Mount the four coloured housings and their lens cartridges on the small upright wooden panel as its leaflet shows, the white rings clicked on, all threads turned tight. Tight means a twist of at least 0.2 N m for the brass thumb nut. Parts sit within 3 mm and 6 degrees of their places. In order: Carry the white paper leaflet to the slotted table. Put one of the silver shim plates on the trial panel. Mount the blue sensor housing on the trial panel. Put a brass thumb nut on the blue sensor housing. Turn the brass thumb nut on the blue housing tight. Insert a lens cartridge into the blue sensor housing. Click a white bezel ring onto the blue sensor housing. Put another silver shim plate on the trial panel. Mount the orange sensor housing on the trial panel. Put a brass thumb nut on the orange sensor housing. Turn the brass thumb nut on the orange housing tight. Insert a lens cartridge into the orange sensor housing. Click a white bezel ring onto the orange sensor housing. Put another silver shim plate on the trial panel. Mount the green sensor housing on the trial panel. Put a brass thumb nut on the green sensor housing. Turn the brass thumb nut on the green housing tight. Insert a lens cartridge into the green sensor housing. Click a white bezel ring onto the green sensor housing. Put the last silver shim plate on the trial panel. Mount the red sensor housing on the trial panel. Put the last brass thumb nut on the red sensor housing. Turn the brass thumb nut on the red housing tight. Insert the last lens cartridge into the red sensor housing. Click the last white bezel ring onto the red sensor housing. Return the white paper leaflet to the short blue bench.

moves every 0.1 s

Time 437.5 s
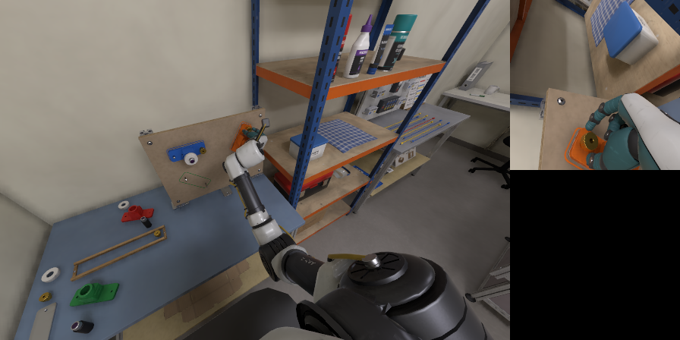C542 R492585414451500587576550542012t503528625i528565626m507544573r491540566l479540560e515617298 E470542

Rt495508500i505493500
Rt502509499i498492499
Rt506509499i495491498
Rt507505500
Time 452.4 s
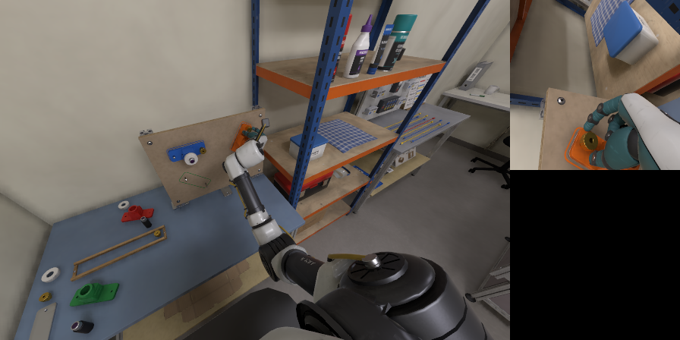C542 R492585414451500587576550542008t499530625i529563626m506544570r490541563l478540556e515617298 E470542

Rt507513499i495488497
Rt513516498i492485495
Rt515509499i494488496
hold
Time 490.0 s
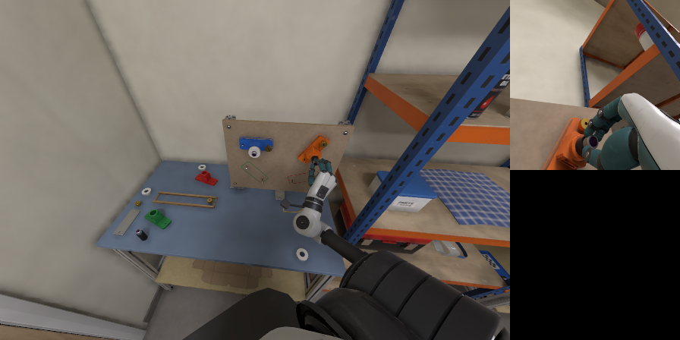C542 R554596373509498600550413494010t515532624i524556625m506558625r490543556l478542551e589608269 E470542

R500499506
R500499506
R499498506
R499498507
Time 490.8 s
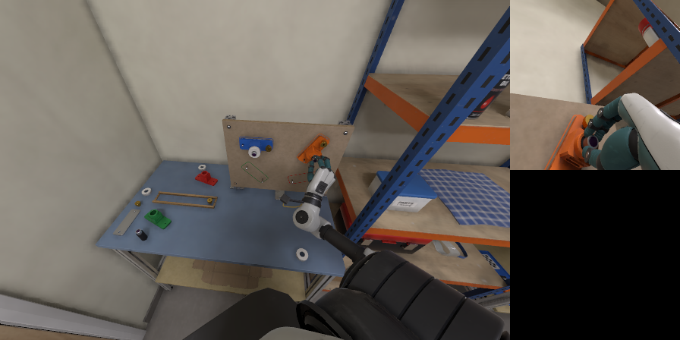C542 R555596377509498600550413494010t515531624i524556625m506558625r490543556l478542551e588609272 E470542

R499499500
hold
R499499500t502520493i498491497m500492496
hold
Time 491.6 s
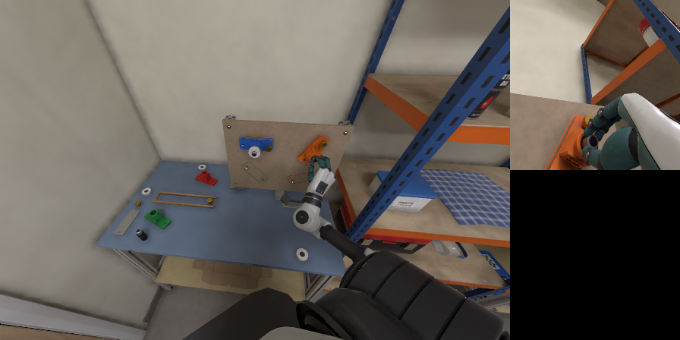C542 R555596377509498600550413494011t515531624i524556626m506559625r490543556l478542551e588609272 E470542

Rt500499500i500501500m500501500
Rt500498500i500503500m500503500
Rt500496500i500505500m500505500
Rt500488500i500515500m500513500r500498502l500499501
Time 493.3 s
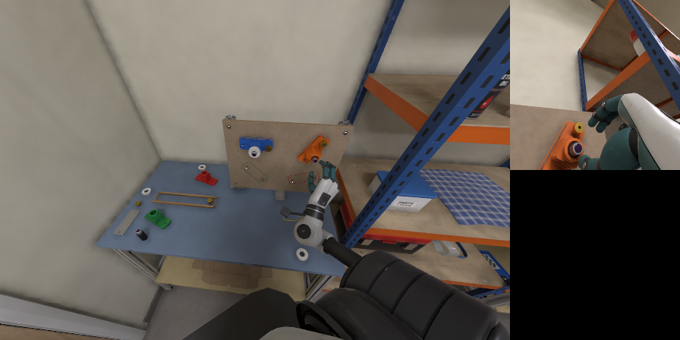C542 R553596364509499600550413494040t515519624i524574625m506574625r490540566l479539559e591607264 E470542

hold
hold
hold
R497499490497501500500t500497500i500503500m500503500
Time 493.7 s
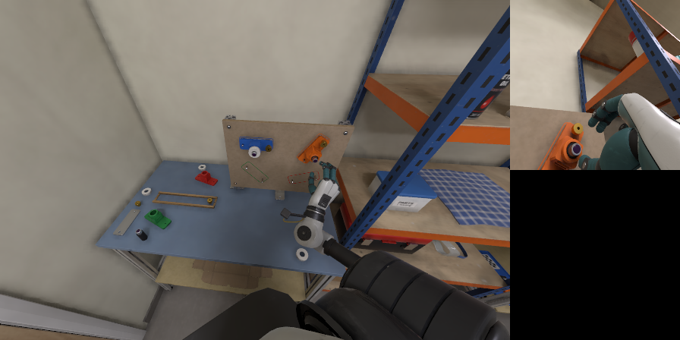C542 R553596364509498600550413494040t515519624i524574625m506574625r490540566l479539559e592607263 E470542

R496499480493501501500t500489500i500511500m500511500
R496500477488502503500
R496502482484502504500
R496506487481503504500
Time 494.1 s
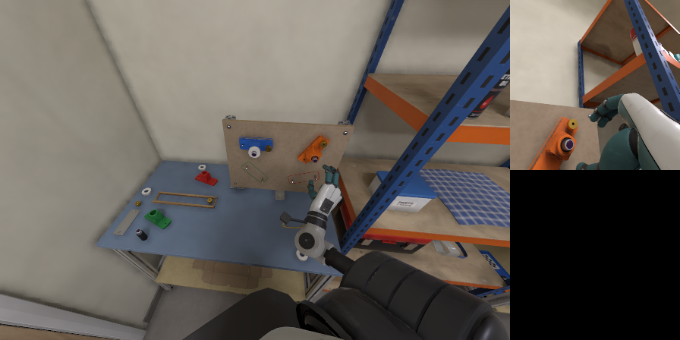C542 R553597356511513599552415505061t515509624i524585625m506585625r490540566l479539559e593606257 E470542

R496510490481502504500m500501500
R497513492481503505500
R497515493481503505500
R497518494481503504500
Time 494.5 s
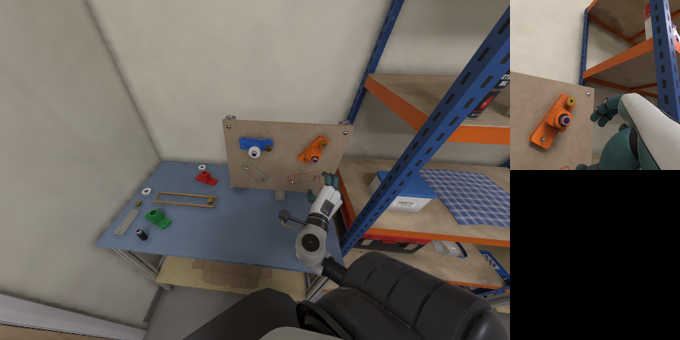C542 R552603353513539591558423525062t515508624i524585625m506585625r490540566l479539559e589609249 E470542

R497520495481503504500
R498523497481503504500
R497524499481503505500
R498526500481503504500
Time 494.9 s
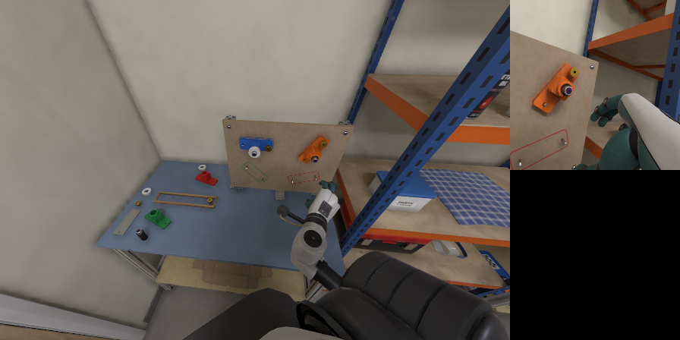C542 R552613351513561578564435541062t515508624i524585625m506585625r490540566l479539559e582615245 E470542

R498527500481502504500
R498528501481502504500
R498528501481503505500
R498528502481503505500
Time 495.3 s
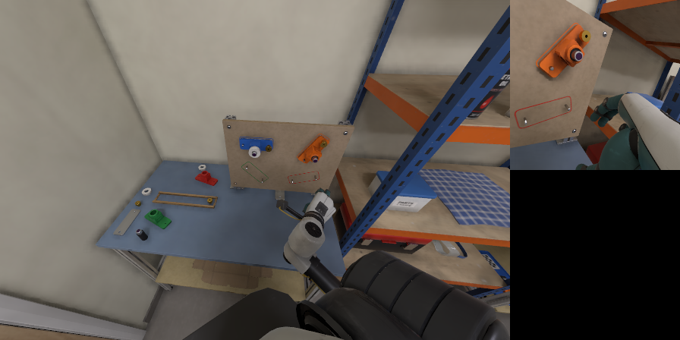C542 R552625350511580559569451553062t515508624i524585625m506585625r490540566l479539559e575619246 E470542

R498528503481503504500
R499528504481503504500
R499528504480503504500
R499526504480503504500
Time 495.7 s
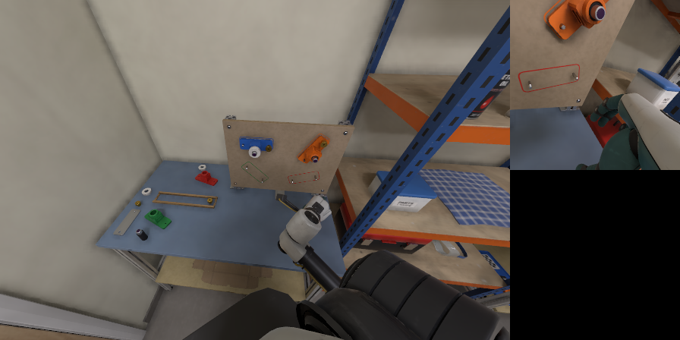C542 R552637350508593537574470561062t515508624i524585625m506585625r490540566l479539559e573622253 E470542

R499525504481503504500
R499523504481503505500
R499523504481503505500
R499523503484502504500
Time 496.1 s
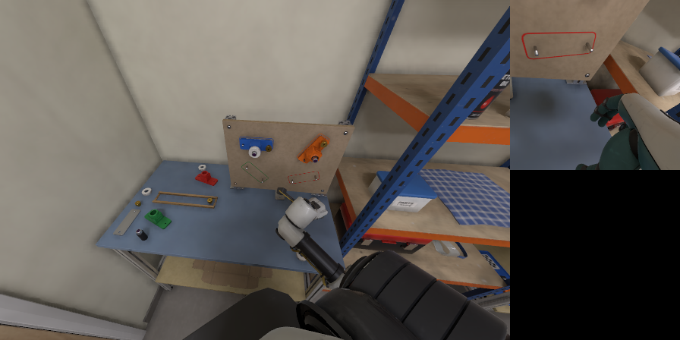C542 R552647351502599511577491563062t515508624i524585625m506585625r490540566l479539559e572622263 E470542

R499524502488502502500
R499516500493501501500
R499506500
hold
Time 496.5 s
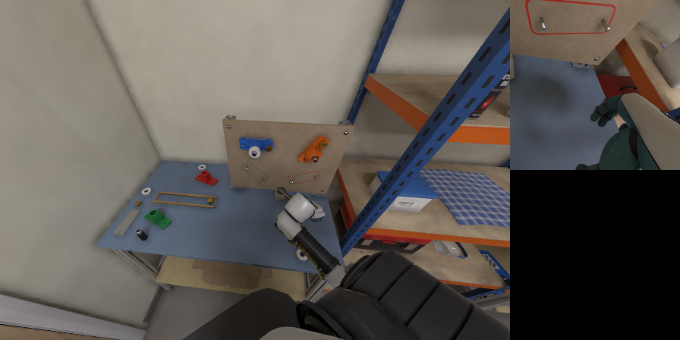C542 R552655351500600500578500562062t515508624i524585625m506585625r490540566l479539559e570622266 E470542

hold
R499499500
B499501500
B494505500
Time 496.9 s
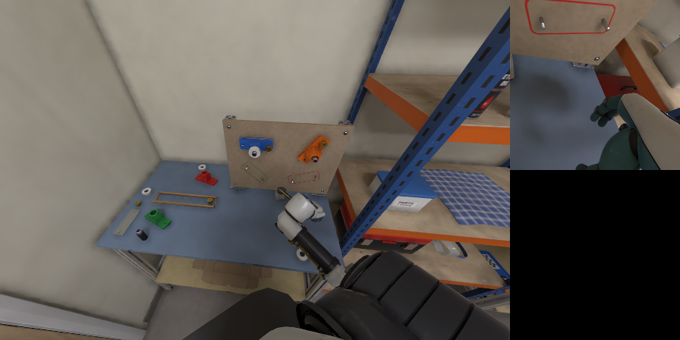C542 R552655351500600500578500562062t515508624i524585625m506585625r490540566l479539559e570622266 E470542

B485513500
B475521500
B467528499
B463531499
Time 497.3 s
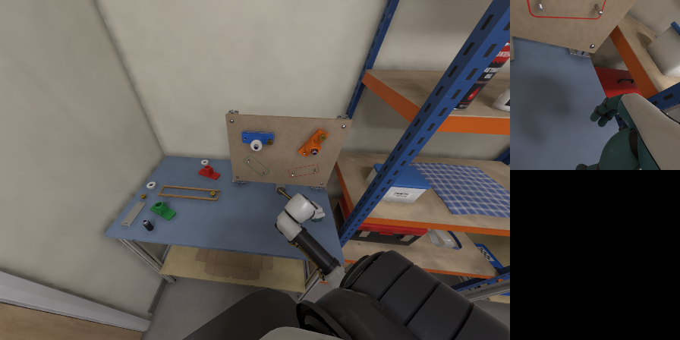C542 R551654349500600500578500562062t515508624i524585625m506585625r490540566l479539559e570622267 E470542

B465530499
B471525500
B480517500
B491507500
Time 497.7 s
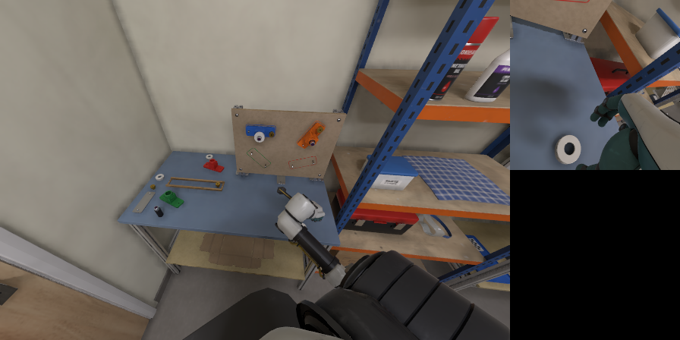C541 R552654352500600501578500562062t515508624i524585625m506585625r490540566l479539559e571622269 E470542

hold
hold
hold
hold
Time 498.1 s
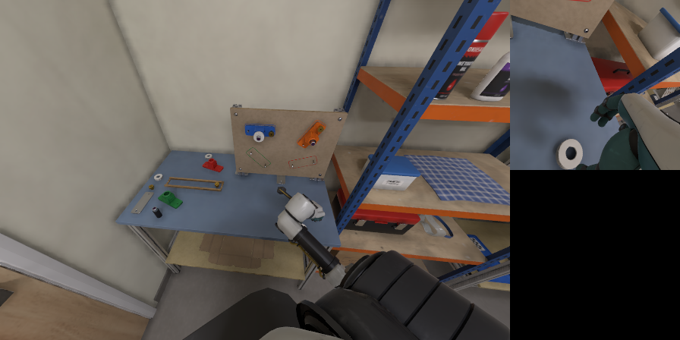C542 R552655351500600500578500562062t515508624i524585625m506585625r490540566l479539559e570622265 E470542

hold
hold
hold
hold
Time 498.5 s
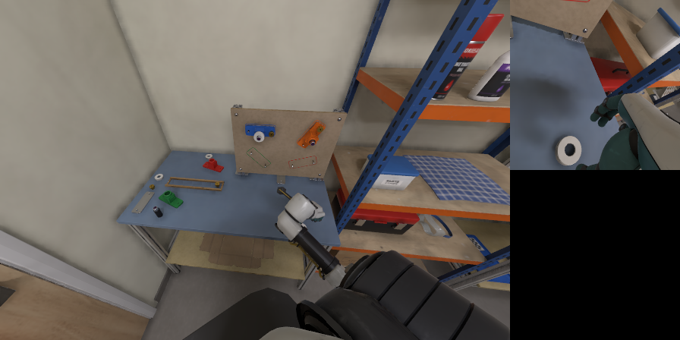C542 R552654351500600500578500562062t515508624i524585625m506585625r490540566l479539559e571622266 E470542

R496516501
R494531500
R494538499
R497531500
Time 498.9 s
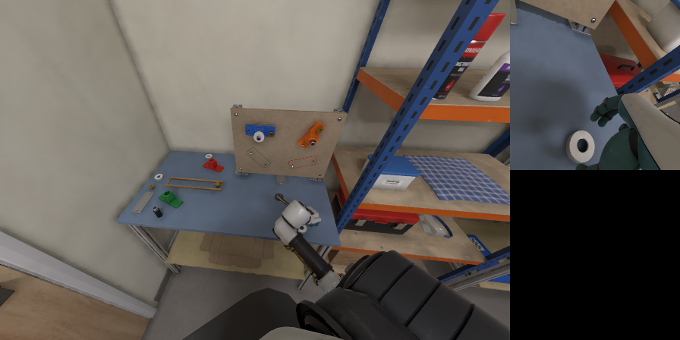C542 R550666351500600500578500562062t515508624i524585625m506585625r490540566l479539559e565625263 E470542

R499523500
R499515500
R499507500
hold
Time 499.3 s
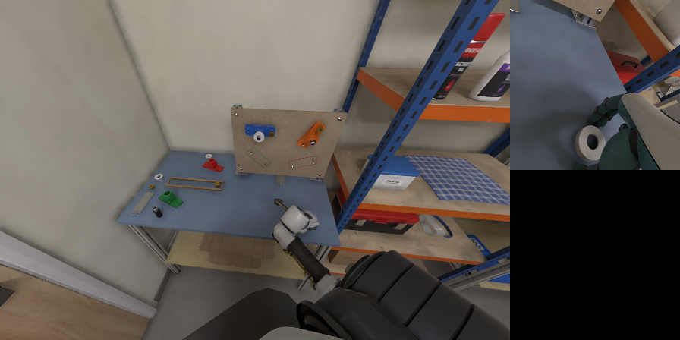C542 R550671351500600500578500562062t515508624i524585625m506585625r490540566l479539559e563626261 E470542

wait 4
R500498499
hold
hold
hold
Rt500506500i500494500m500495500
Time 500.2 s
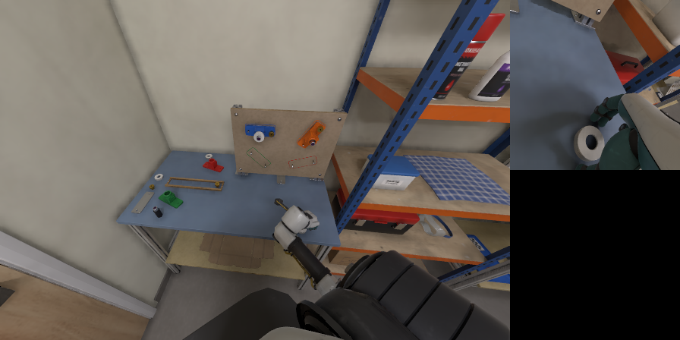C542 R551671351500600500578500562062t515508624i524585625m506585625r490540566l479539559e563626261 E470542

hold
Ri500494500m500495500
Rt500504500i500495500m500495500
Rt500504500i500495500m500495500
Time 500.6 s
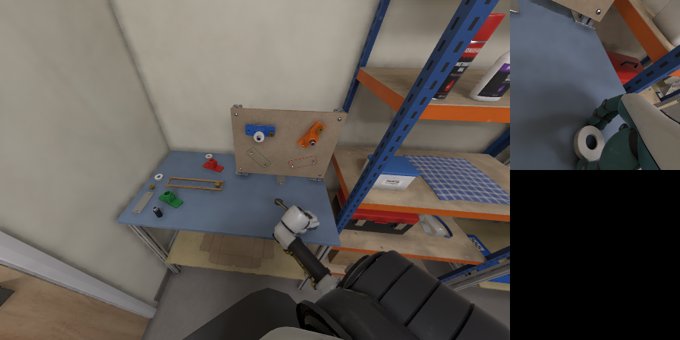C542 R551671351500600500578500562048t515515624i524577625m506578625r490540566l479539559e563626261 E470542

Rt500504500i500495500m500495500
Rt500504500i500496500m500495500
Rt500499500i500501500m500495500
Rt500501500i500501500m500499500
Rt501515498i499494499m500495498r500500499l500501499
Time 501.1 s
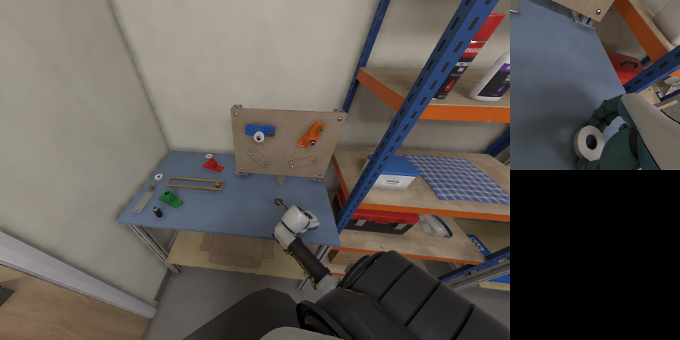C542 R551671351500600500578500562044t515515624i524575625m506573626r490540566l479539559e563626261 E470542

Rt502530493i499486497m500489496r500500497l501500498
Rt503537489i498482496m500483494l501500497
Ri498482496r500500497l501500497
Rt504536488i498480495m499481493r500500497
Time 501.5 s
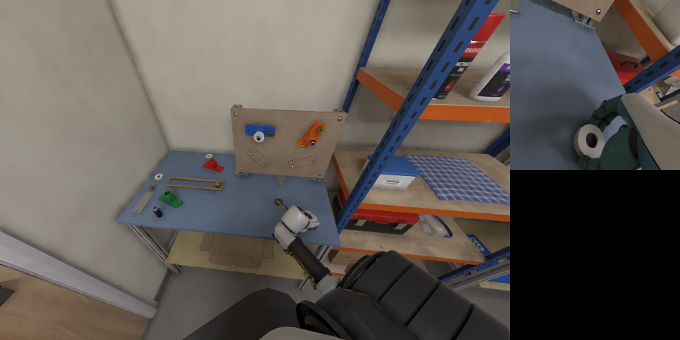C542 R551671351500600500578500562039t515519624i524574625m506573625r490540563l479539557e563626261 E470542

Rt503529492i498483496m499484495r500500497l500500498
Rt503525493i498485497m500486496r500500497l500500498
Rt503526493m500487496r500500497l500501498
Rl500501498
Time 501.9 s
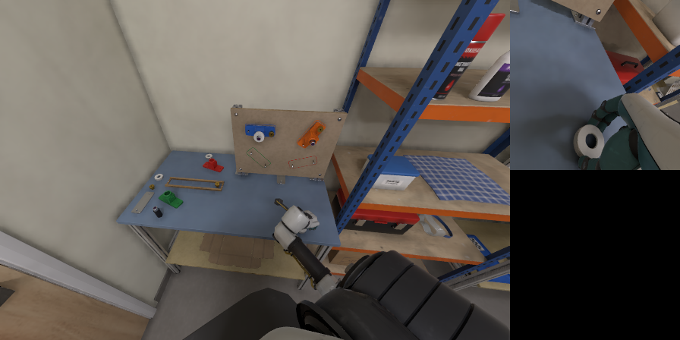C542 R551671351500600500578500562039t515519624i524573625m506573625r490540560l479539554e563626261 E470542

R499491500i498486497r500501498l500501498
R498478500
R498469499503499499500
R498467499508498497500r499501499l500501499
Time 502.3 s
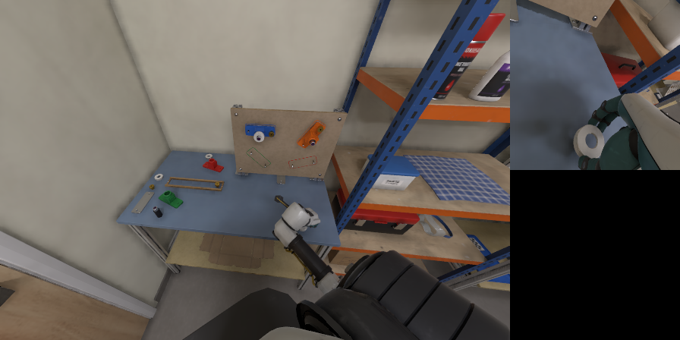C542 R550665351500600501578499562039t515519624i524574625m506573625r491541558l479540552e565625262 E470542

R499469499512497495500
R499469500515496493500
R499468502517495493500r500501499
R499467503518495493500t502530491i499484496m500486495l500501500
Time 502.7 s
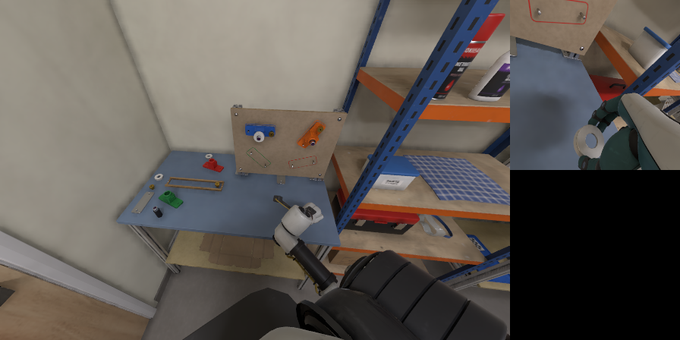C542 R551653352508598520574481564039t515519624i524574625m506573625r490542557l478541551e566625256 E470542

R500466505518495493500t503534490i498482496m500484495r500501499
R501465506518495492500t503537488i498480495m500482494
R501464508519495492500
R501464509518495493500t503533490i498482496m499484495
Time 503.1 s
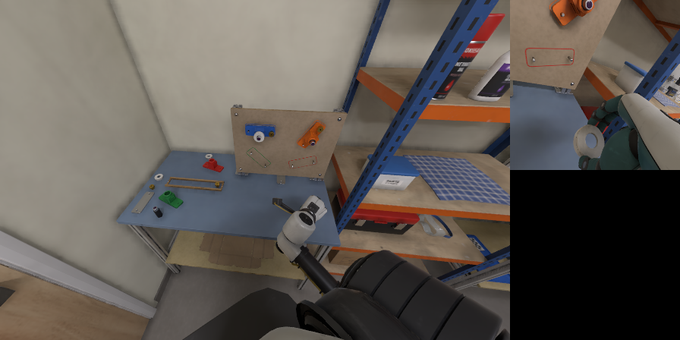C542 R552641354514590541568461562039t515519624i524573625m506572625r490543556l478542551e570623252 E470542

R501464511518494493500t504537488i497481495m499482494
R502464512518494493500t503530491i498485496m499486495r500501499l500500499
R502464513518495493500t503527493i498486497m500488496
R502465514518495493500
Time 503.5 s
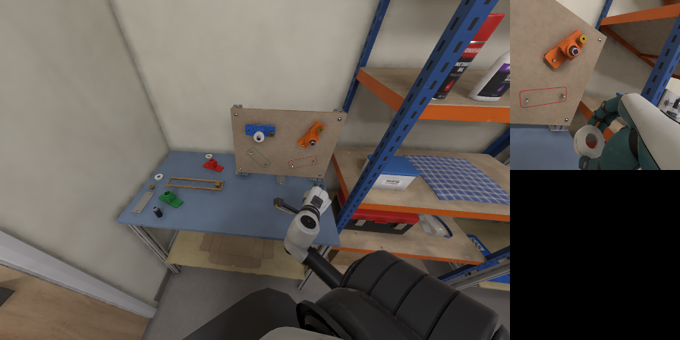C542 R553625360518574565558439554039t514519624i524573625m506572625r490543555l478542550e578618253 E470542

R502465516518495493500l501500500
R502468517518495493500
R503469518518495493500
R503471518519495493500
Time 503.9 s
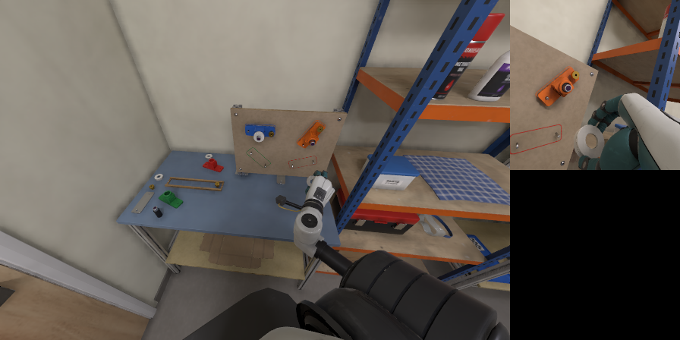C542 R554612367519555582548422541039t515519624i524573625m506573625r490544555l478542550e588611260 E470542

R503473519519495492500
R502477520518495492500
R502479521518495493500
R502482522518495493500
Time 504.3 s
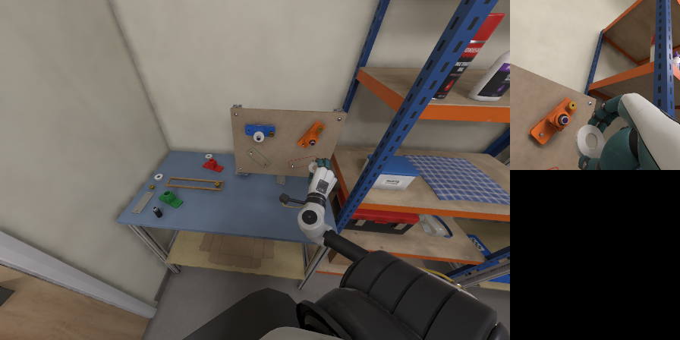C542 R556601375518531593537410523039t515519624i524573625m506573625r490544555l478542550e594603269 E470542

R503486522518495493500
R503490523518495493500
R503493525516495494500
R502496530511496495500
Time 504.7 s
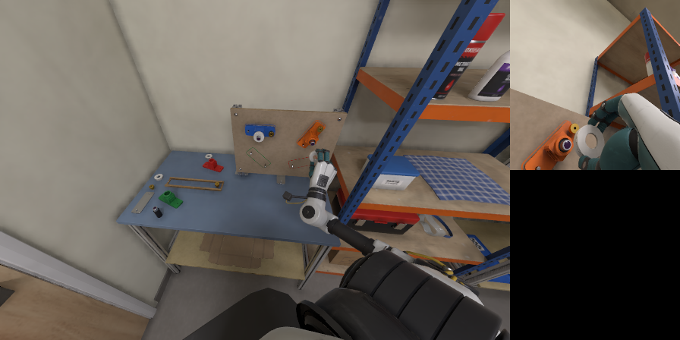C542 R557596384513506599528404502039t515519624i524573625m506573625r490544555l478542550e593603276 E470542

R501498526506498497500
R500499515503499499500
hold
R499499499500500500500
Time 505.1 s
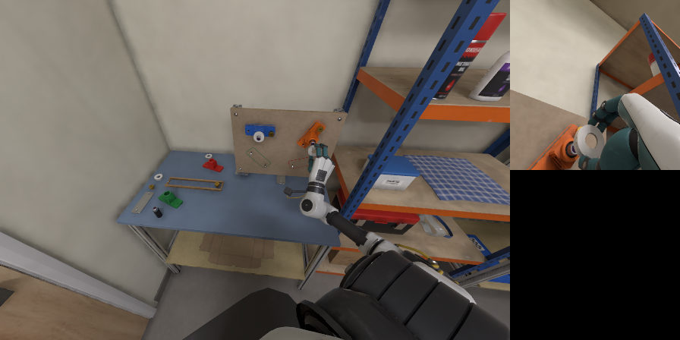C542 R558596391511500599525403497039t515519624i524573625m506573625r490544555l478542550e589605280 E470542

hold
hold
hold
R501498512
